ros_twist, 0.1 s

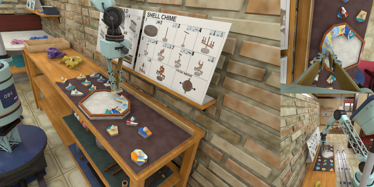R 801 -31 99, 1 -1 -100, -71 -71 0, 15. Base. Camera 975 -872 522, -4 88 -48, 99 8 7

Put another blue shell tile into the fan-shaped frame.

twist: {linear: {x: -0.009, y: 0.017, z: -0.053}, angular: {x: 0.00, y: 0.00, z: 0.00}}
gripper: {position: 0.000}
cmd_vel: {linear: {x: 0.000, y: 0.000}, angular: {z: 0.00}}
